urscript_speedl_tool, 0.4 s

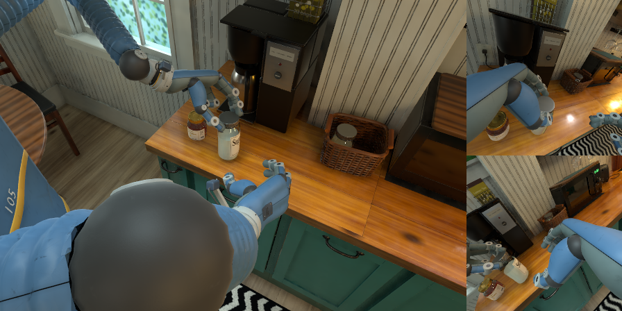R 70 712 543, -25 53 81, 96 0 29, 89, tips 27 17 198, 42 133 199, 11 133 199, -18 65 106. L 2 673 736, 57 72 -40, -57 0 -82, 55, tips 26 -33 197, 42 -115 200, 11 -114 199, -18 -69 90. Camera 1768, 2 76 65, 100 -3 0

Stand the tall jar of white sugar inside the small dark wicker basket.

speedl(in_tool([0.001, -0.002, -0.001, 0.00, 0.00, 0.00]), a=5) # right
rq_move(106) # right
set_thumb([0.000, 0.000, 0.000]) # right
set_index([0.000, 0.000, 0.000]) # right
set_middle([0.000, 0.000, 0.000]) # right
set_ring([0.000, 0.000, 0.000]) # right
speedl(in_tool([0.201, -0.059, 0.003, 0.05, -0.01, -0.05]), a=5) # left
rq_move(187) # left
set_thumb([0.000, 0.000, 0.000]) # left
set_index([0.000, 0.000, 0.000]) # left
set_middle([0.000, 0.000, 0.000]) # left
set_ring([0.000, 0.000, 0.000]) # left
